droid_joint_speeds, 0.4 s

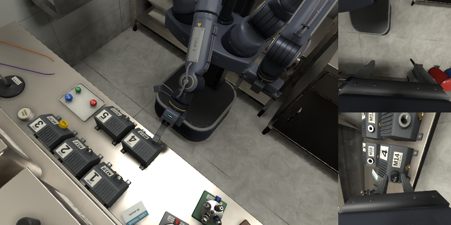R joints -55 79 -31 68 -43 23 -21, 624 157 79, 71 0 -71, -68 -24 -69, 36. L joints 2 3 -15 124 -25 49 -1, 316 325 164, 0 0 -100, 0 100 0, 110. Torso joints 467. Camera 893 351 840, -42 -26 -87, -64 77 8

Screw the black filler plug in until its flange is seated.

[0.16, -0.08, 0.30, 0.00, -0.49, 0.14, -1.35, 1.00, 0.00, 0.00, 0.00, 0.00, 0.00, 0.00, 0.00, 0.00, 0.000]
